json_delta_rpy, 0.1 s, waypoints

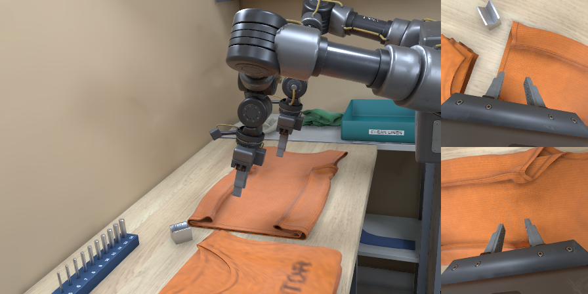R 504 -95 1005, 23 2 -97, 11 -99 0, 42. L 537 196 1005, 25 3 -97, 11 -99 0, 42. Base. Camera 160 1175 1470, 37 -87 -32, -93 -37 -8

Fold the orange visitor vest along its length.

{"right": {"position": {"x": 0.5, "y": 13.3, "z": 0.8}, "rotation": {"roll": -0.5, "pitch": 1.1, "yaw": 6.3}}, "left": {"position": {"x": 34.1, "y": -9.1, "z": 1.4}, "rotation": {"roll": 0.1, "pitch": -0.5, "yaw": 6.4}}}
